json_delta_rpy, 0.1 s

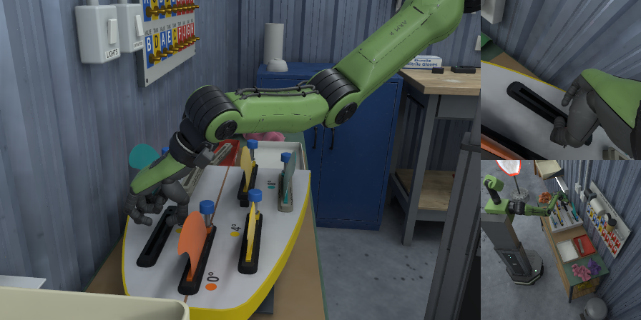R 559 -531 115, -10 2 -100, 43 -90 -6, 12, tips 17 28 107, 17 66 108, 7 44 73, -10 40 65. Base. Camera 1034 -91 485, -80 -48 -36, -52 86 1

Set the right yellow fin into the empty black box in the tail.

{"arm": {"position": {"x": 0.1, "y": 0.3, "z": 3.8}, "rotation": {"roll": 0.0, "pitch": 0.2, "yaw": -0.1}}}
